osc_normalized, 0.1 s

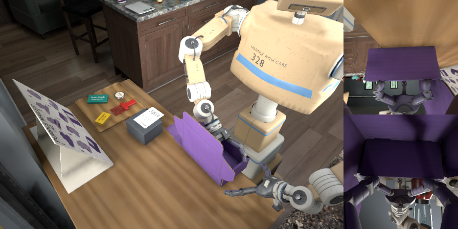R 447 152 78, 5 83 -55, -100 5 -1, 70, tips 0 -43 146, 0 43 146. L 446 195 49, -5 -81 -59, 100 -6 0, 126, tips 0 95 132, 0 -95 133. Base. Camera 944 376 830, -46 -54 -71, -77 64 1

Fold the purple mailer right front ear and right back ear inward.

[0.002, 0.001, 0.001, 0.000, 0.000, 0.000, -0.26, 0.000, 0.000, 0.000, 0.000, 0.000, 0.000, -0.004, -0.053, -0.016, -0.011, -0.001, -0.003, -1.00, 0.000, 0.000, 0.000, 0.000, 0.000, 0.000, 0.000, 0.000, 0.000]
